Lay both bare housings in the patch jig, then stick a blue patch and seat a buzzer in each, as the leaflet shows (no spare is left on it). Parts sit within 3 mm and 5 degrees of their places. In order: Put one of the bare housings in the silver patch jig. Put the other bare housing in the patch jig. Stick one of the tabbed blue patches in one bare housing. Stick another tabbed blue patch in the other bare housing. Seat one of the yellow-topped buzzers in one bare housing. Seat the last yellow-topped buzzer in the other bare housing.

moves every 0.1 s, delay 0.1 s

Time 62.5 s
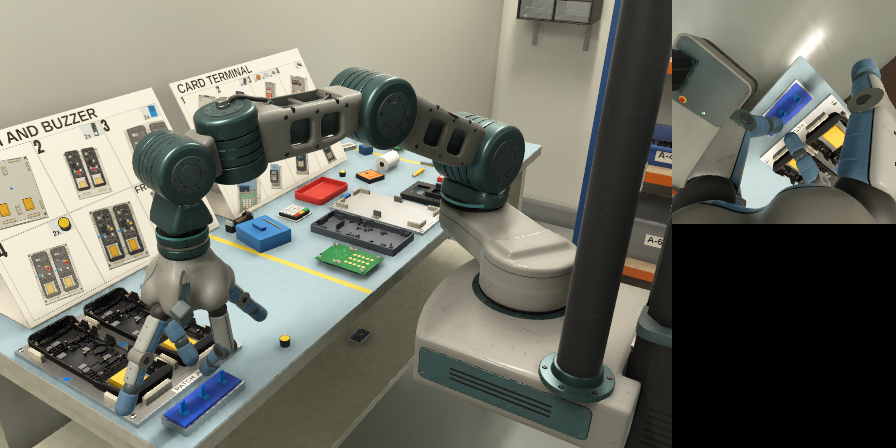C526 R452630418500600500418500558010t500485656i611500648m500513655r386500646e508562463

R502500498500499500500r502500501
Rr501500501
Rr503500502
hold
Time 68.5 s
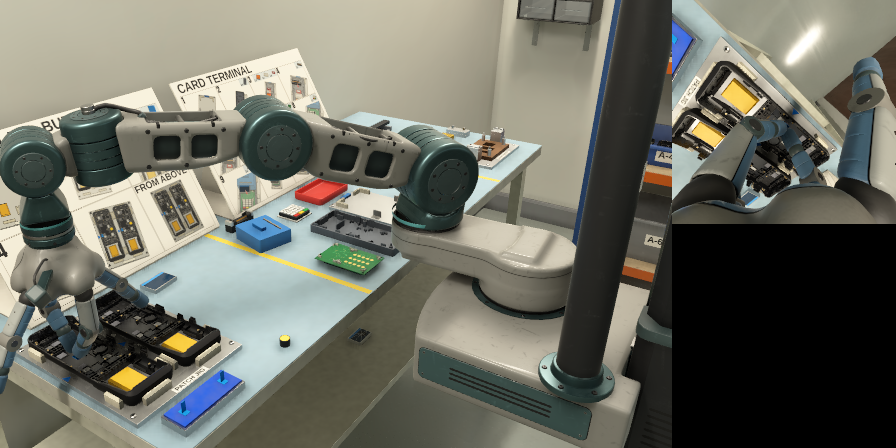C526 R407633431501600500418501557000t500492658i612500647m500508658r387500647e473570459

R500500500500500501500
hold
hold
hold
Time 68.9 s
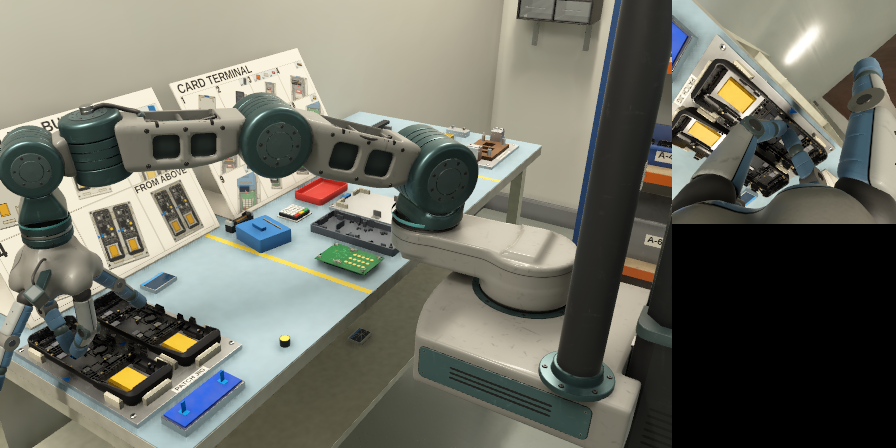C526 R407633431500600500417500556000t500492658i612500647m500508658r387500647e474569459

hold
R499506499
R499511499
R499512499
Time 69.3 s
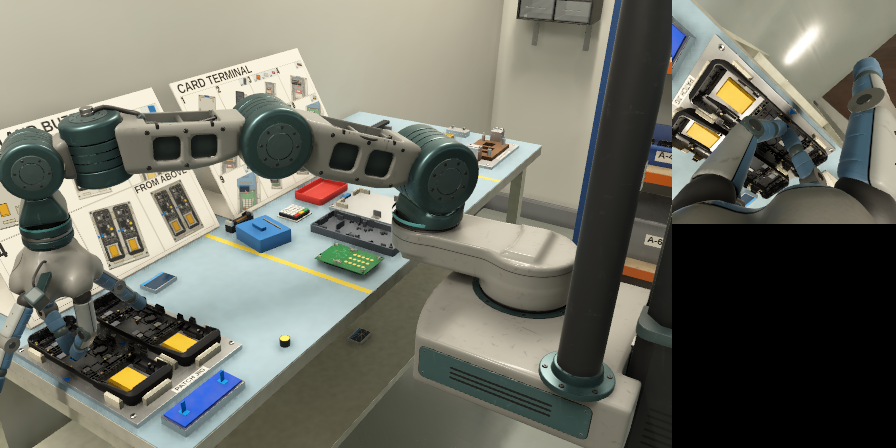C526 R407636431500600500417500556000t500492658i612500647m500508658r387500647e473570459

R500509500
R500507500
R500505500
hold
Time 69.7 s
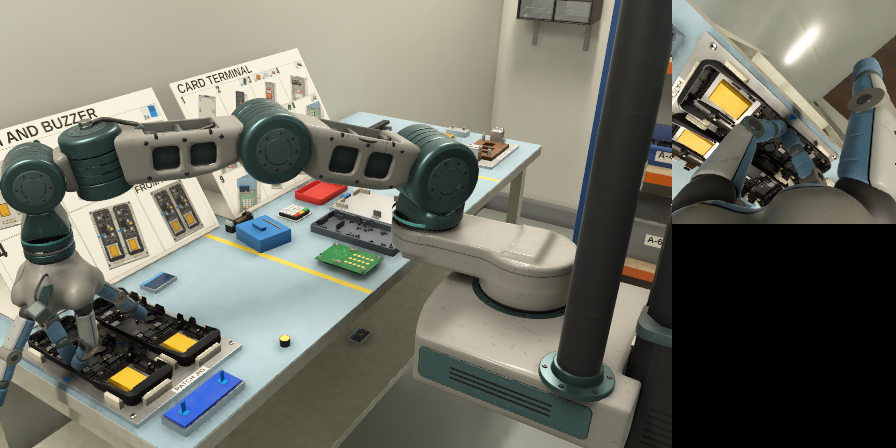C526 R407638431500600500418500557000t500492658i612500647m500508658r387500647e473571459

R500501500
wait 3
R500500500t500502499m500496498
Rt500501499m500499499
Rt500499500m500501500
Rt500497500m500503500
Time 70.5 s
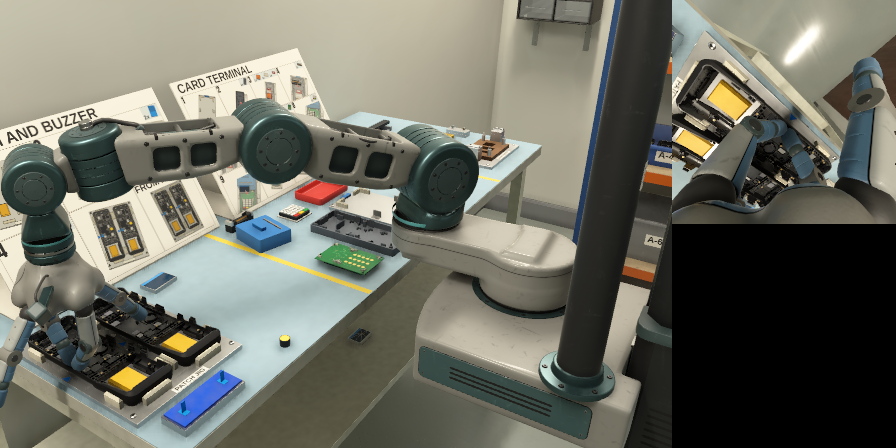C526 R407638431500600500417500556000t500491657i612500647m500509658r387500647e473571459

Rt500495500m500505500
Rt500494500i506500496m500507500r495500496
Rt500497500i509500493r492500494
Ri509500493m500503500r492500493
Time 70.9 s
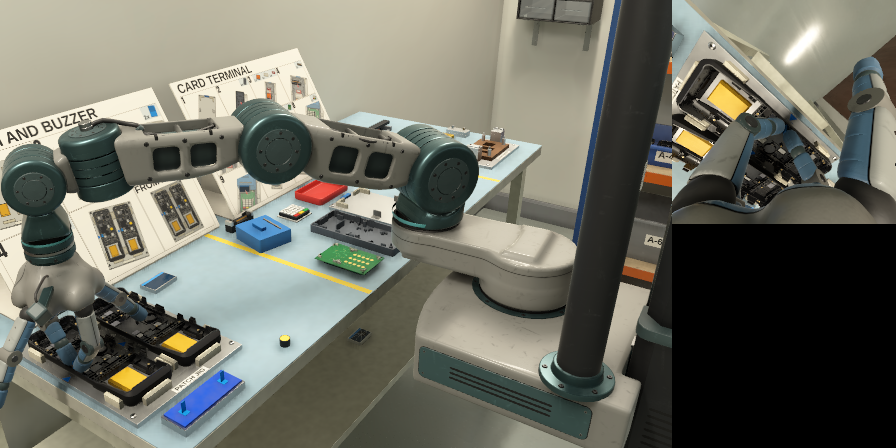C526 R407638431500600500417500556009t500486657i616500645m500514658r385500645e473571459

R500498500i506500495m500500499r494500495
R500491500m500499500r496500496
R502483499i502500498
R511477495
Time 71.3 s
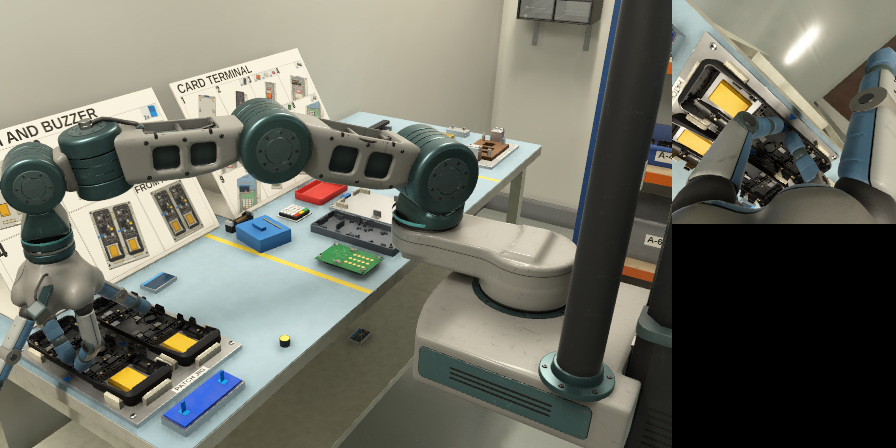C526 R407635431500600500418500557010t500486657i623500639m500515658r377500639e474570459

R523476489i501500499
R535483483i501500499
R544494478
R548501476
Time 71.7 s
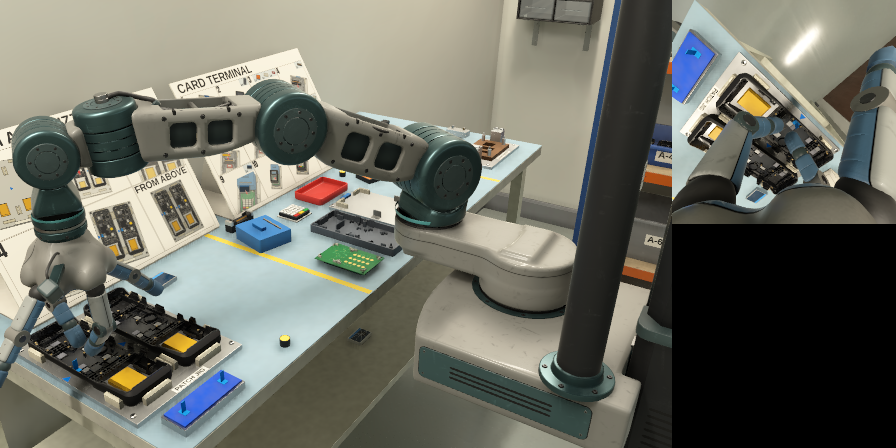C526 R420628424499600500418499557010t500486657i624500638m500514658r376500638e484562459

R548502475
R546502476
R543502478
R535501483
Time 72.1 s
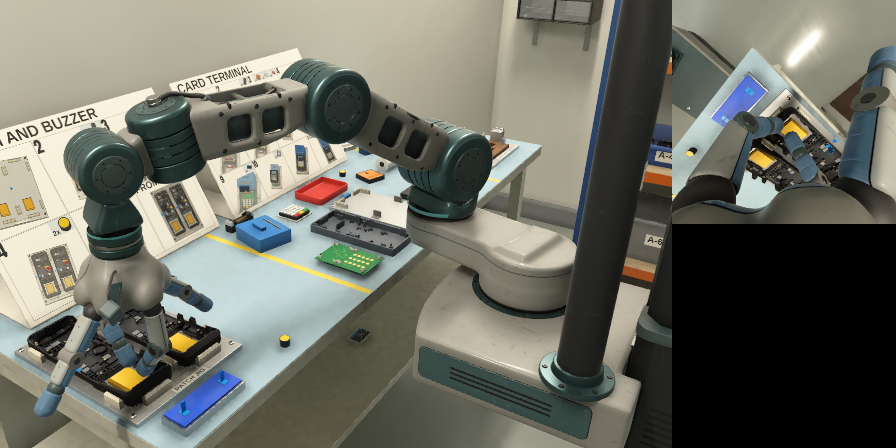C526 R437629415499600500418499557010t500486657i624500638m500514658r376500638e496556458

R526501487
R517501492e509500499
R511501495
R505500498
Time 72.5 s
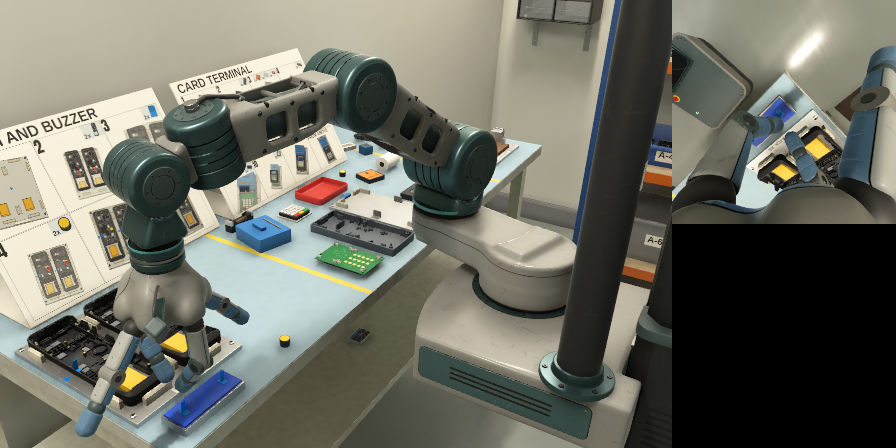C526 R447630410499600500418499557010t500486657i624500638m500514658r376500638e501555458

hold
hold
hold
hold
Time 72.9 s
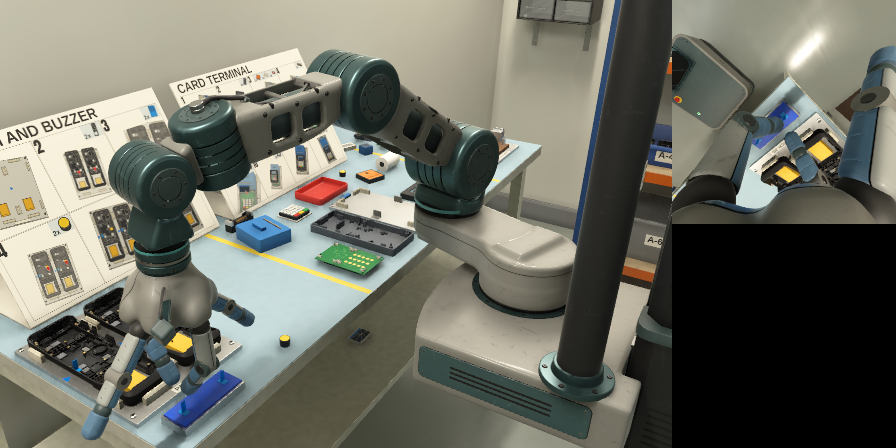C526 R448630410500600500417500556010t500486657i624500638m500514658r376500638e501555458

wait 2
R501507500
R501514499
R500516499
R500514500
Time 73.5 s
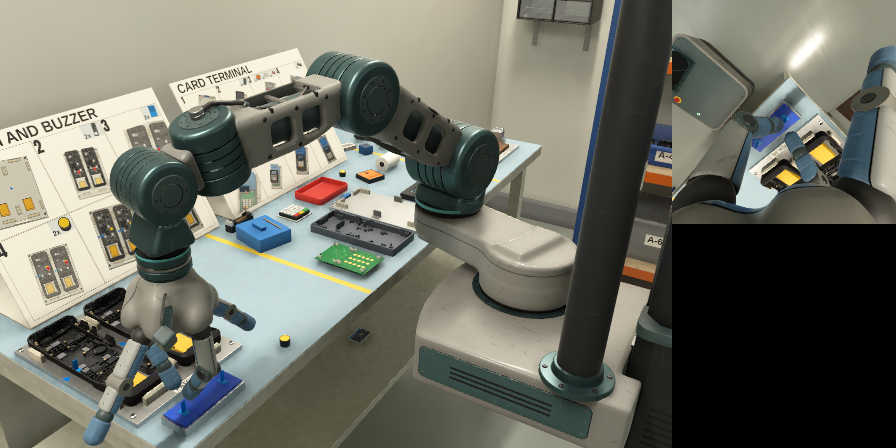C526 R448634409500600500417500556010t500486657i624500638m500514658r376500638e501556457

R500511500
R501508500
R500504500
hold
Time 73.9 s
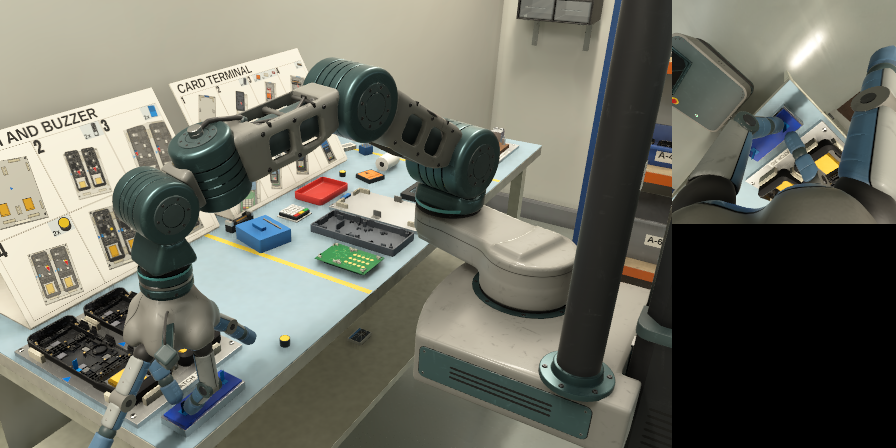C526 R448638409500600500417500556010t500486657i624500638m500514658r376500638e500557457

hold
hold
Rt500505500m500494500
hold
Rt500505500m500494500
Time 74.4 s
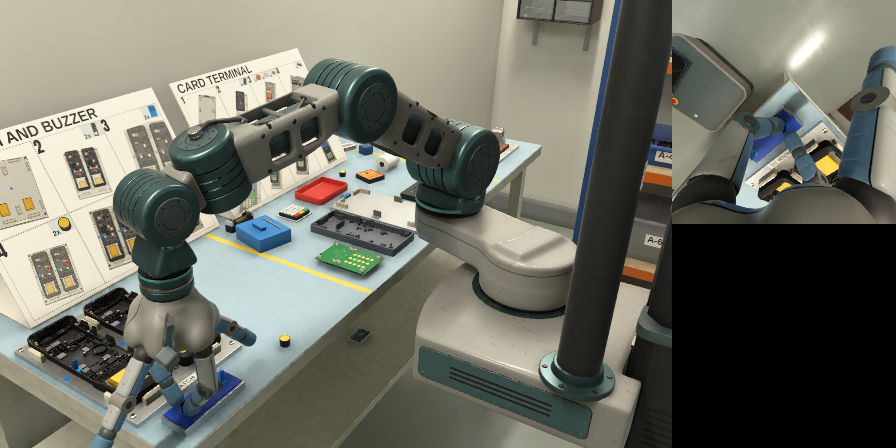C526 R448638409500600500417500556002t500490658i624500638m500511658r376500638e500557457

Rt500503500
Rt500503498i499500501m500495497r502500502
Ri497500503r504500504
Rt500504498i496500504m500494497r505500505
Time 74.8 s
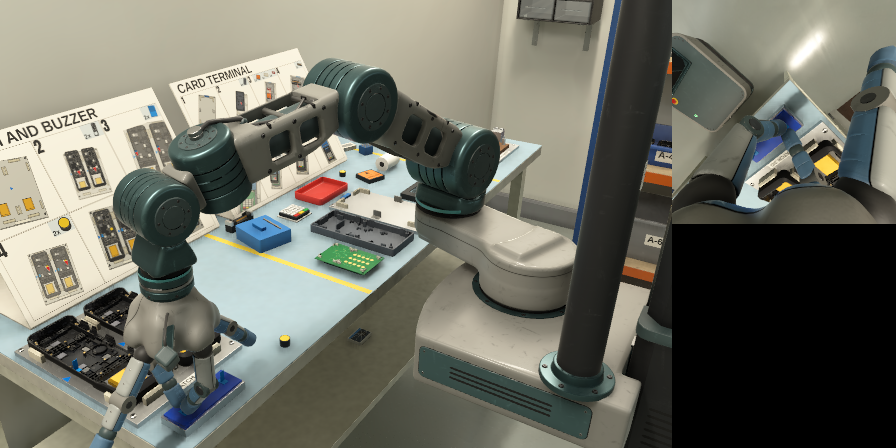C526 R448638409500600500417500556000t500492657i622500640m500508657r379500641e500557457

Ri496500504m500495498r507500505
Rt500503499i497500503r503500503
R500499500r503500502
R500492500r504500503
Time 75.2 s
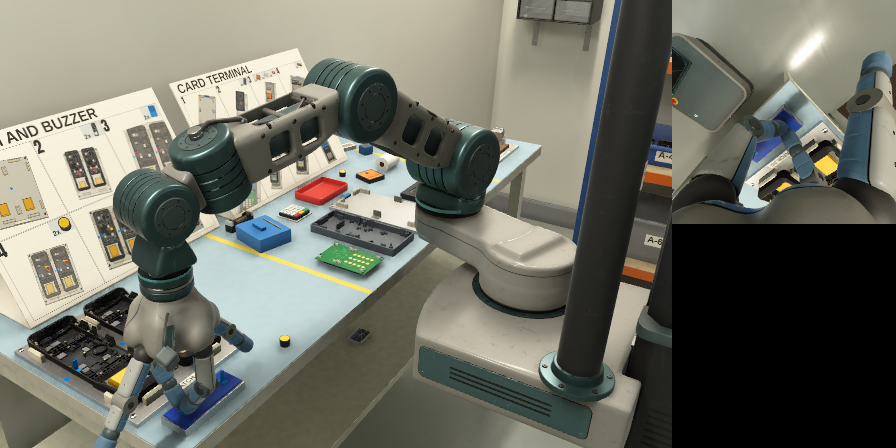C526 R448638409500600500417500556000t500492657i619500643m500508658r383500644e500557457

R500484501i499500501r503500502
R497476506r503500502
R491473513
R482482525
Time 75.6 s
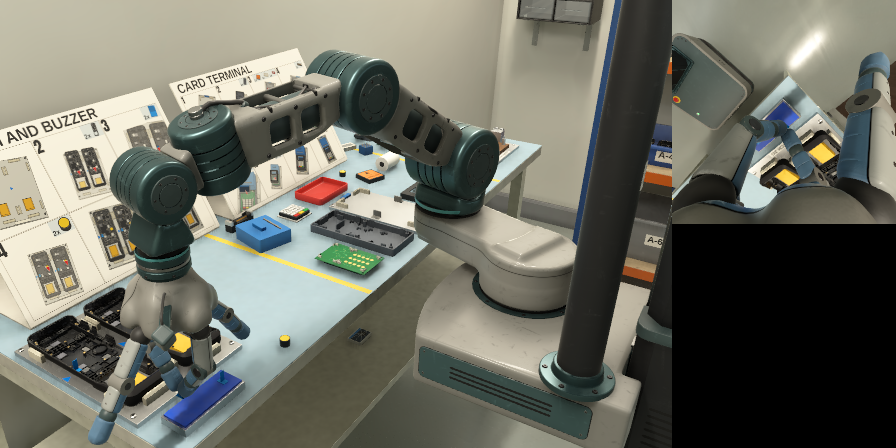C526 R446629412500600500418500557000t500492657i618500644m500508658r387500647e501554459

R476494535e490503517
R473503541
R472507542
R472507540
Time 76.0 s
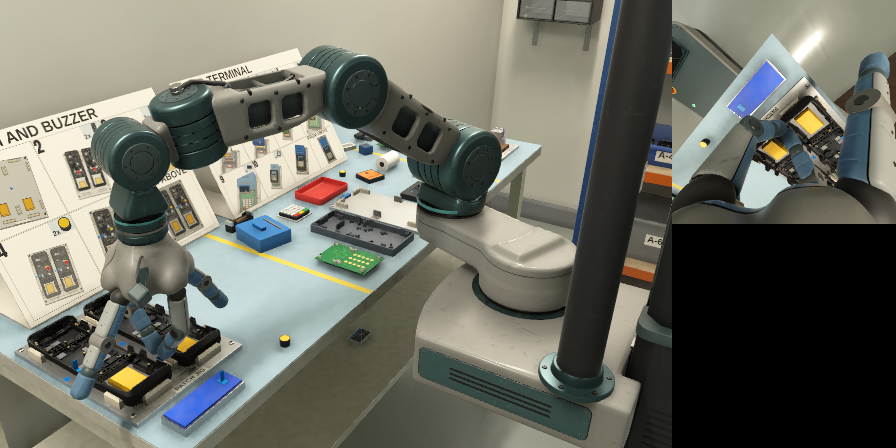C526 R434629430500600500417500556000t500492657i618500644m500508658r387500647e496555466

R472508540
R474507538
R476506535
R481505527e489509510
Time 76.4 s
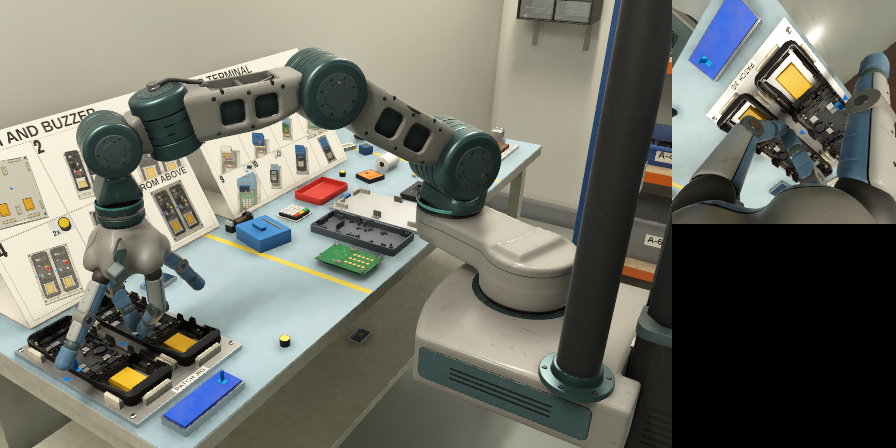C526 R425631444500600500417500556000t500492657i618500644m500508658r387500647e490558473

R486504520e491509507
R491502513
R495501508500500500500
R498501504
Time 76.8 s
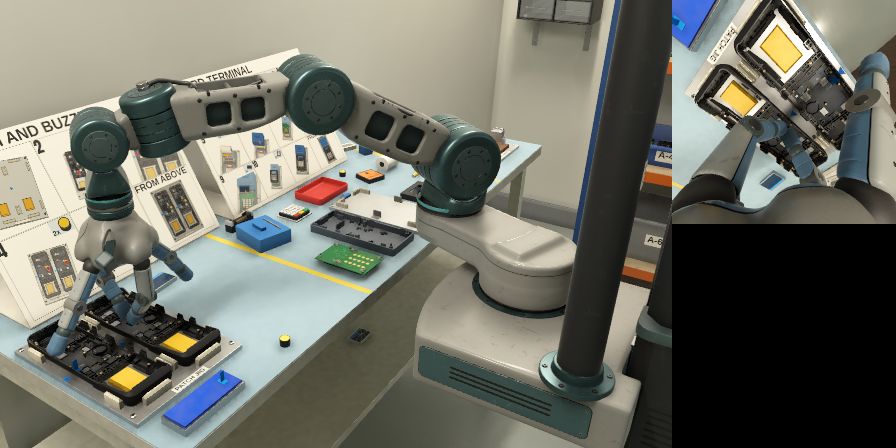C526 R420633450500600500417500556000t500492657i618500644m500508658r387500647e488560475

hold
hold
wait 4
R499506500
R499512500
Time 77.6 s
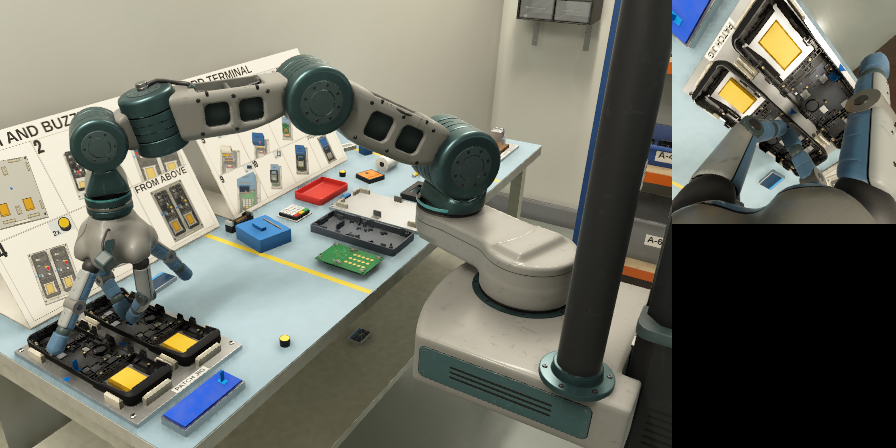C526 R420634451500600500417500556000t500492657i618500644m500508658r387500647e487561475

R499512500
R500509500
R500506500
R500505500
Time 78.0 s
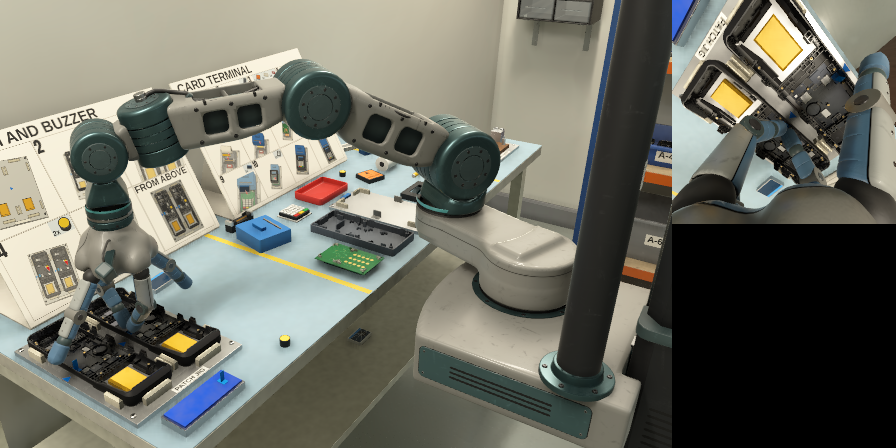C526 R420638451500600500417500556000t500492657i618500644m500508658r387500647e487562475

R500503500
hold
hold
hold
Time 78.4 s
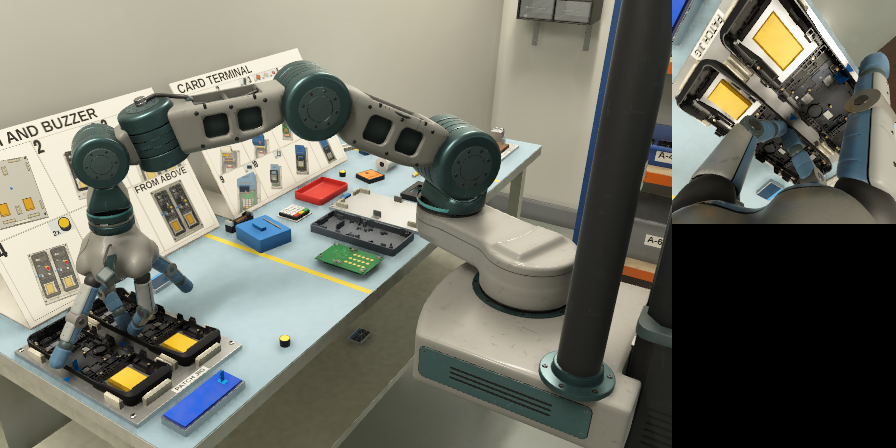C526 R420639451500600500417500556000t500492657i618500644m500508658r387500647e487562475

Rt500502499m500496498
Rt500501500m500499500
Rt500499500m500501500
Rt500497500m500503500
Rt500495500m500505500
Rt500494500i503500497m500506500r495500496
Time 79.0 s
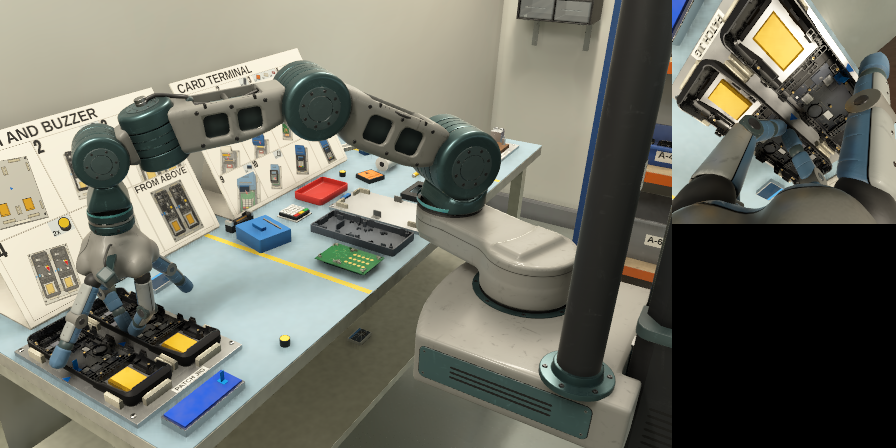C526 R420639451500600500417500556002t500489657i618500644m500510657r387500647e487562475

Rt500496500i505500496m500506500r492500494
Rt500499500i505500495m500505500r491500493
R500498500m500501500r493500495
R500491500i502500498r496500496
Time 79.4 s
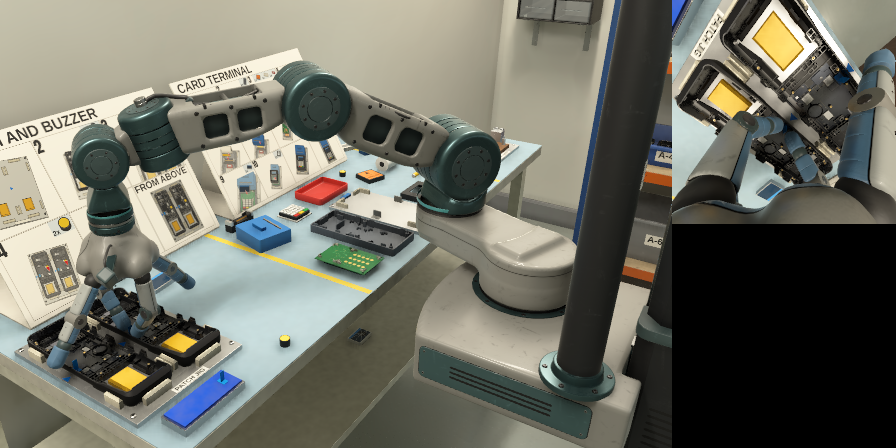C526 R420639451500600500417500556011t500486657i622500640m500515657r379500641e487562475

R502483500t500493500m500506500
R512477499500502500500t500491500i501500499m500508500
R524476499500504500500
R538485499500507500500
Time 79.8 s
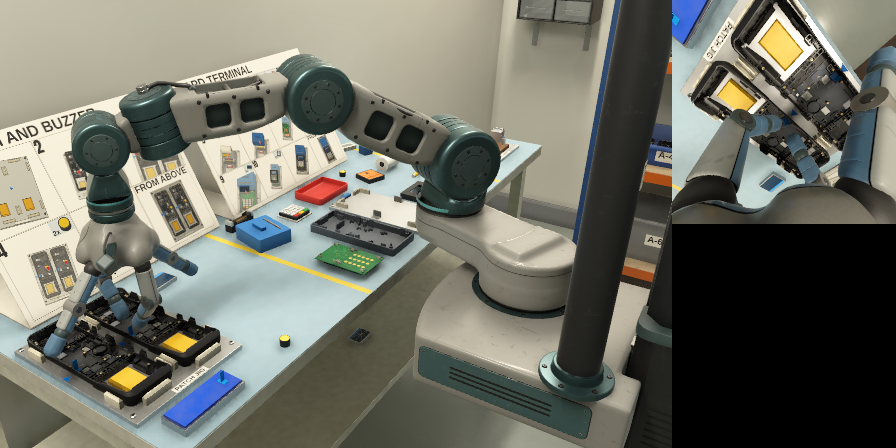C526 R425630450500600500419500559025t500478657i623500639m500522657r376500639e492557476

R548496499500509500500
R553503499500509500500e544483509
R554504498500509499500e543485508
R554505498500509499500e541485506
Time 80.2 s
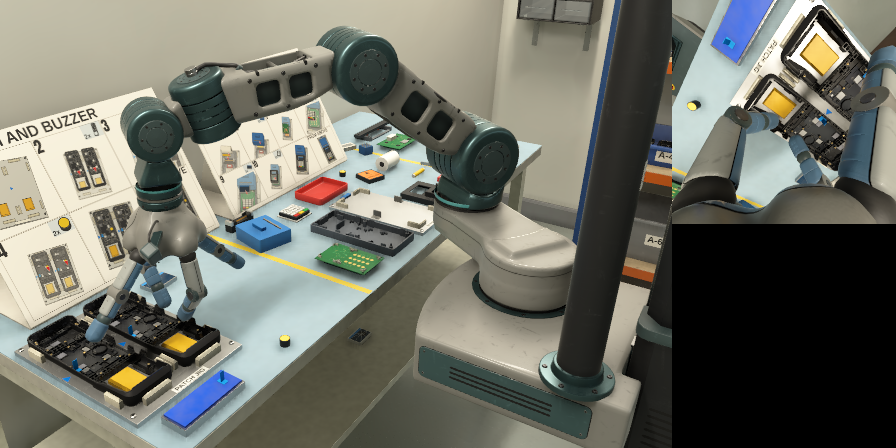C526 R443630450499600500426499567027t500477657i624500639m500523657r376500638e510549480

R553505498500510499500
R551505498500509499500
R547504498500508499500
R538503498500507499500
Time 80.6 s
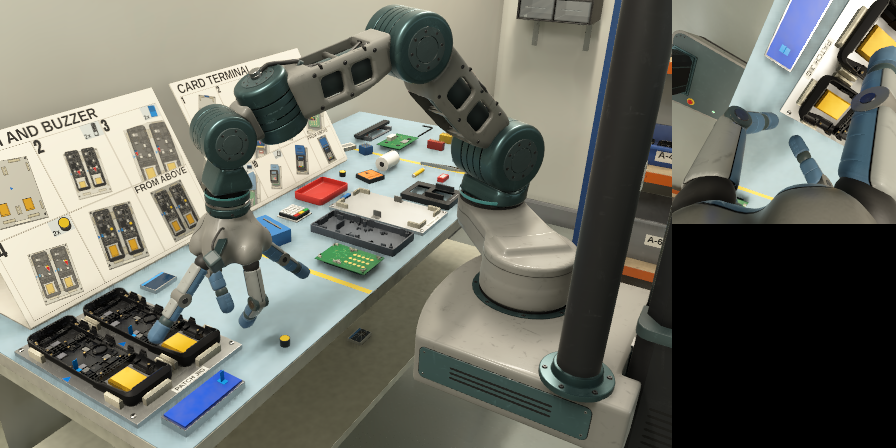C526 R467632448499600500437499578027t500477657i624500639m500523657r376500638e526542482

R528502499500505499500e518487504
R518502500500503499500e509490503
R511502500500502499500e504494502
R506501500
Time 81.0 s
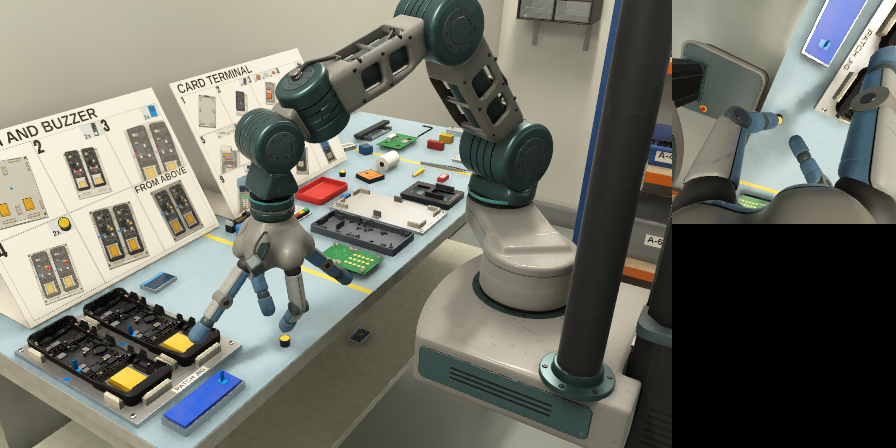C526 R476633448499600500442499581027t500477657i624500639m500523657r376500638e532538483

hold
hold
hold
hold
R500507500
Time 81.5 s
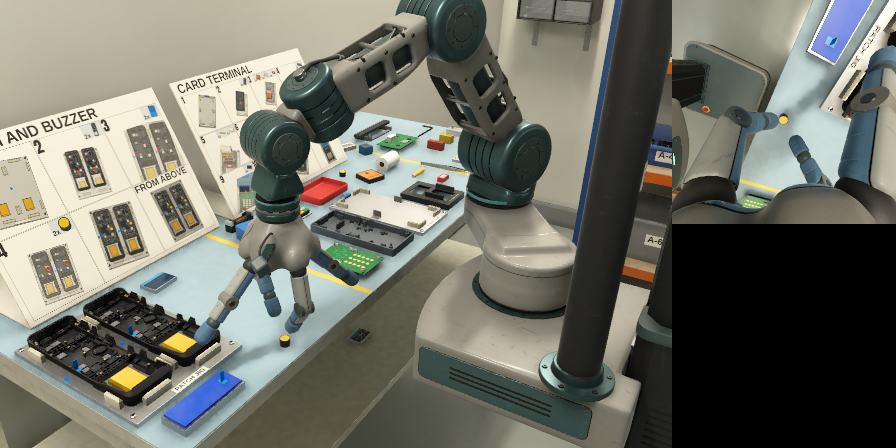C526 R476633448500600500442500581027t500477657i624500639m500523657r376500638e532538483

R501515500499500500500
R501518500
R500516500
R500513500
